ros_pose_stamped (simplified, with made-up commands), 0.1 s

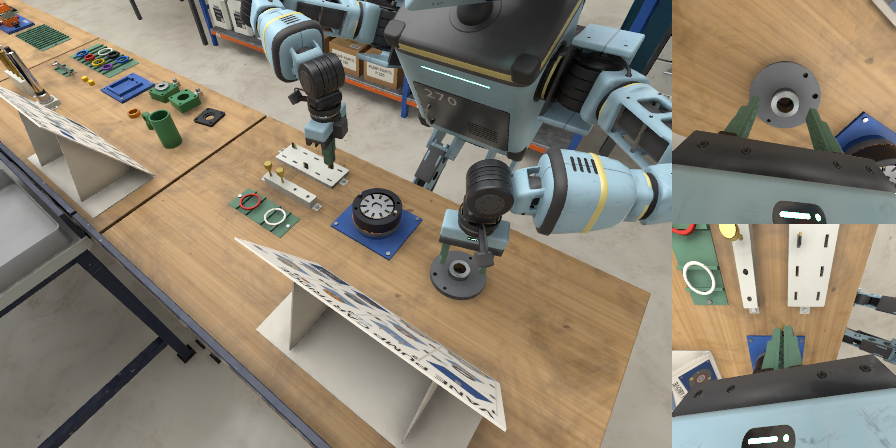R 452 -151 940, 0 -1 -100, -97 -24 0, 3. L 487 224 877, 1 0 -100, 33 -94 0, 66. Base. Camera 939 324 1522, -45 -44 -77, -64 77 -7
right_pose: {position: {x: 0.4523, y: -0.1514, z: 0.9398}, orientation: {x: 0.789, y: -0.615, z: 0.004, w: 0.004}}
right_gripper: {position: 0.0028}
left_pose: {position: {x: 0.4867, y: 0.2239, z: 0.8772}, orientation: {x: -0.986, y: -0.167, z: -0.006, w: 0.001}}
left_gripper: {position: 0.0658}
base: {forward: 0.0000, left: 0.0000, turn_left: 0.000}

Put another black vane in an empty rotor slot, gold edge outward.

right_pose: {position: {x: 0.4666, y: -0.1007, z: 0.9549}, orientation: {x: 0.835, y: -0.551, z: 0.001, w: 0.000}}
right_gripper: {position: 0.0000}
left_pose: {position: {x: 0.4864, y: 0.2236, z: 0.8777}, orientation: {x: -0.986, y: -0.167, z: -0.006, w: 0.001}}
base: {forward: 0.0002, left: -0.0001, turn_left: 0.000}
